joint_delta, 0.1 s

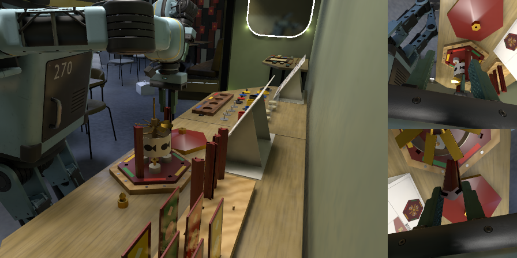R joints 108 3 -99 96 94 -81 -161, 377 62 190, 0 -1 -100, -96 29 0, 28. L joints 128 78 -103 110 -57 93 -74, 357 353 320, -13 -40 -91, 95 -32 1, 50. Torso joints 497. Base. Camera 533 -796 468, -7 93 -37, 99 9 4

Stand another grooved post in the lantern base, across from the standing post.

R494499496499494504501472 B500500500
